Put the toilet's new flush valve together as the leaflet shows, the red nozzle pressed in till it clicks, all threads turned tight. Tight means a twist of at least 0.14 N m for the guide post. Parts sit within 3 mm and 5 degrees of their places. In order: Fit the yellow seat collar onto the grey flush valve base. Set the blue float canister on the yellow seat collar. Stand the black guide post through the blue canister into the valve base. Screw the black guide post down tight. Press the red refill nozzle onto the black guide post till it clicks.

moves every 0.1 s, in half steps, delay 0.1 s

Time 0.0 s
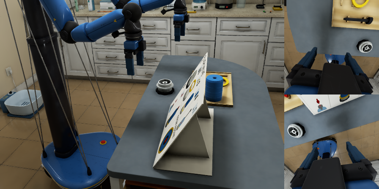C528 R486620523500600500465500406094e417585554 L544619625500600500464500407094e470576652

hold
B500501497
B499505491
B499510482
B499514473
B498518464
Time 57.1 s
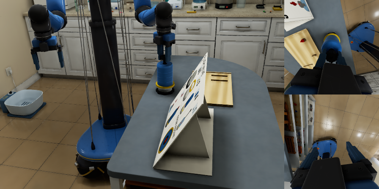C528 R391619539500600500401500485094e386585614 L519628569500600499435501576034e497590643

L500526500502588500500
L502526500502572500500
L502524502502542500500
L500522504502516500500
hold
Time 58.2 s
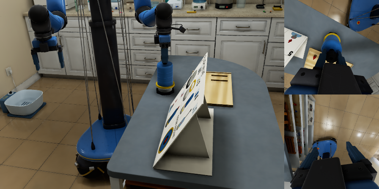C528 R392620538500600500401500485094e386585614 L519629569500600499499501600034e497590644

L500500502502500500500
L500498502
hold
hold
hold
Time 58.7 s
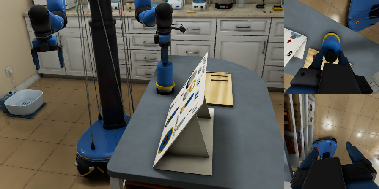C528 R392619539500600500401500485094e386585614 L519629569500600500499500600049e497590643

L500492498498500500500
L500480498494500498500
L502464498488498497500
L506452495484494497495
L521452484476480496500
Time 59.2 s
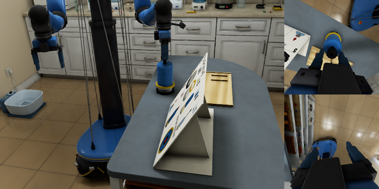C528 R392620538500600500401500485094e386585614 L519623568502600494498506600049e496590644

L534458473472466498500
L547472466472454504500
L557490461475444506500
L559518461483438511500
L557540463491438515500
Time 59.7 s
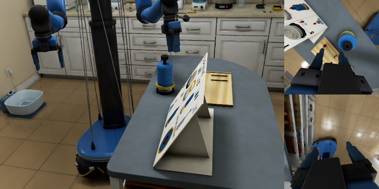C528 R392619539500600500401500485094e386585614 L531616560508596473459528587048e499590645

L551558468497438518500
L545568472500436518500
L538570475500436520500
L534566477498436520500
L536562475497436518500
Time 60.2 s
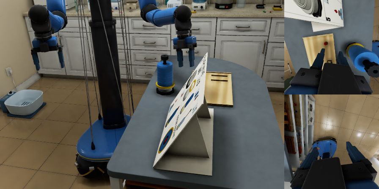C528 R392620538500600500401500485094e386585614 L544633552506597475413517546044e504587638

L537560471495438518500
L535562471495440518500
L532560475497442516500
L525544484499456512500
L515528491501474508500
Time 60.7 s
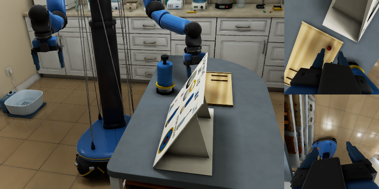C528 R392620538500600500401500485094e386585614 L554649544504597475400502492044e512581629

L506514497502488504500
hold
hold
hold
hold
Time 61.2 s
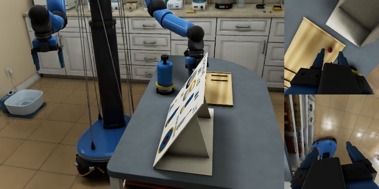C528 R392620539500600500401500485094e386585614 L555652544504597476401500483044e514579626

hold
L502506500
L502514500
L504524500
L504532500
L502536500
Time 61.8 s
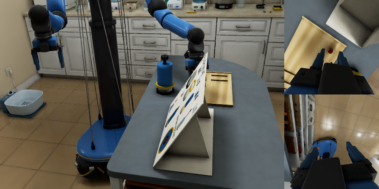C528 R392620538500600500401500485094e386585614 L556655543504597476401500484044e515578625

L500534500
L500524500
L500516502
hold
L500500500
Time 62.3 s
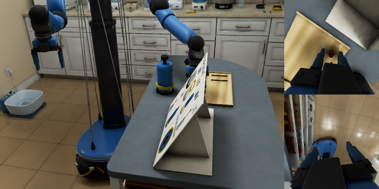C528 R392620538500600500401500485094e386585614 L556663543504597476401500483044e517575622

L500500500500500500460
L500500500500500500460
L500498500500500500460
hold
hold
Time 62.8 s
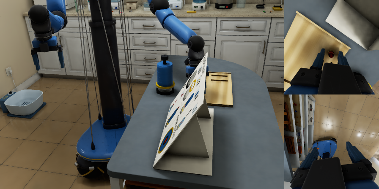C528 R392620538500600500401500485094e386585614 L556663543504597476401500483038e517575622

L500500500500500500469
hold
hold
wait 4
L500494500
L500486500
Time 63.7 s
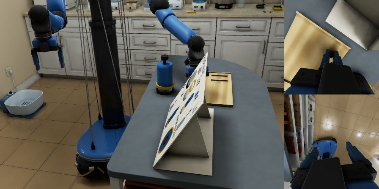C528 R392620538500600500401500485094e386585614 L556663543504597476401500483016e517575621

L500474500
L496462502
L485448509
L472436518
L455426530500500500500
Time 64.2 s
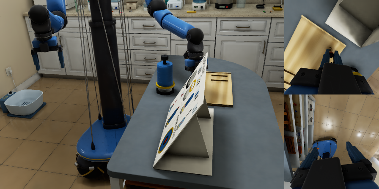C528 R392620538500600500401500485094e386585614 L554652544504597476401500483016e514579626

L440418541
L434412545500500500500
L434410543500500500500
L434410541500500500500
L436412543500500500500
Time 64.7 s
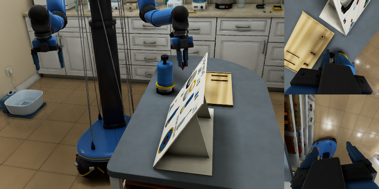C528 R392620539500600500401500485094e386585614 L538629555505597475401501483016e503588640

L432428546
L428450548
L440474541
L459492529504500502500
L481500512
